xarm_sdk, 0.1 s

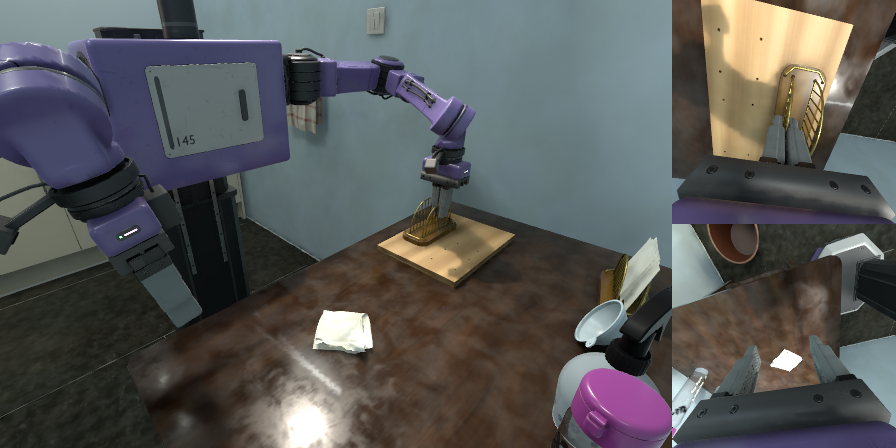R 404 -204 180, 3 24 -97, -99 10 0, 69. L 384 399 80, 0 0 -100, -100 0 0, 7. Base. Camera 757 -278 419, -66 60 -45, 68 73 -1
right.set_servo_cartesian([404.5, -203.6, 179.6, -179.8, 14.2, -95.7])
right.set_gripper_position(628)
left.set_servo_cartesian([384.2, 399.3, 79.8, 179.9, 0.2, -90.2])
left.set_gripper_position(66)
base.move(0.0, 0.0, 0.0)

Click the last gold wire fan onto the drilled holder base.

right.set_servo_cartesian([405.5, -203.1, 179.1, -180.0, 14.1, -95.6])
left.set_servo_cartesian([384.4, 399.2, 73.7, 179.8, 0.1, -90.3])
left.set_gripper_position(2)
